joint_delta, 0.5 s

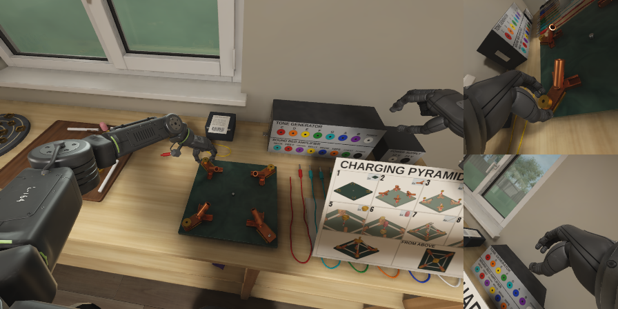R joints 86 92 -81 126 63 -19 30, 511 -289 371, 58 27 -76, 69 32 64, 28, tips 13 19 105, 20 59 105, 5 60 105, -8 34 55, -18 33 50. L joints 69 34 -91 56 117 -47 -62, 613 180 44, 0 0 -100, -39 92 0, 34, tips 13 -16 105, 20 -62 106, 6 -62 106, -8 -33 53, -18 -33 49. Torso joints 742. Base. Head 8 48. Camera 132 10 630, 66 9 -74, 14 -99 0

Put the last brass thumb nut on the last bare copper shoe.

R501500501501503498498500t500500500i500499500r500500499l500500500 L560632430651453586691501t500500500i500500500m500499500r500499501l500500501 T499 B500500500 E501500
